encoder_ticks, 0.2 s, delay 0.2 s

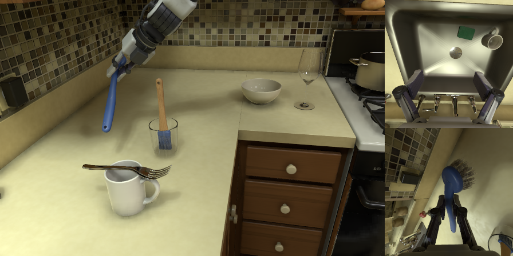R joints 120 22 71 -126 4 -15, 802 -449 215, 73 -6 -68, -61 -51 -61, 13. L joints 123 0 68 0 -55 0, 680 247 205, 0 0 -100, 0 100 0, 96. Torso joints 803. Camera 426 276 461, 20 -86 -48, -98 -20 -3
3418,2293,2853,616,2090,1873,13,3451,2047,2825,2048,1423,2049,96,803

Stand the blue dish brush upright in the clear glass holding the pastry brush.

3532,2206,3051,498,1839,1939,0,3451,2047,2826,2048,1424,2049,96,803
